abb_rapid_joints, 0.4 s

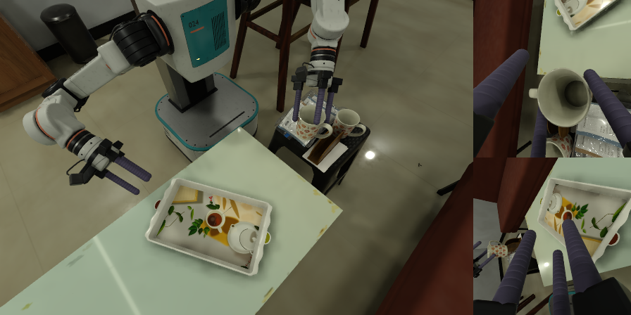R joints 128 137 74 135 77 75 -24, 422 -484 218, 78 29 -55, 17 -95 -27, 46. L joints 155 9 23 117 68 -13 53, 615 -17 247, 46 -57 -68, -89 -27 -37, 90. Torso joints 305. Camera 781 -451 742, -39 33 -86, 68 73 -3
T_ROB_R: MoveAbsJ [128.3,136.9,74.1,135.0,77.1,75.0,-23.6], vmax, fine, tool0;
T_ROB_R: g_MoveTo 45.8;
T_ROB_L: MoveAbsJ [155.3,9.4,23.3,116.8,67.8,-12.9,53.2], vmax, fine, tool0;
T_ROB_L: g_MoveTo 89.9;
Set_torso [304.5];

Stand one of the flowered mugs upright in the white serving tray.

T_ROB_R: MoveAbsJ [121.4,138.2,69.3,129.8,76.2,78.1,-31.4], vmax, fine, tool0;
T_ROB_L: MoveAbsJ [145.3,9.1,41.0,114.6,65.4,10.0,48.8], vmax, fine, tool0;
T_ROB_L: g_MoveTo 81.0;
